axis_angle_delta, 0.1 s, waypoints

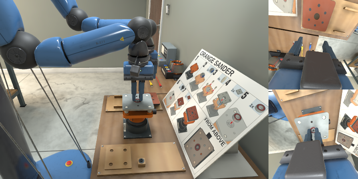R 498 -162 139, 0 0 -100, 100 -5 0, 13. L 573 83 108, 0 0 -100, -100 4 0, 72. Base. Camera 424 -671 443, 11 87 -47, 99 -11 2

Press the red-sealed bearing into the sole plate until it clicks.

right position: -0.1 0.0 -1.1; rotation: 0.90 0.21 0.37 0.4
left position: 0.0 -0.1 0.0; rotation: 0.03 1.00 -0.07 0.5
base: 0.0 0.0 0.0
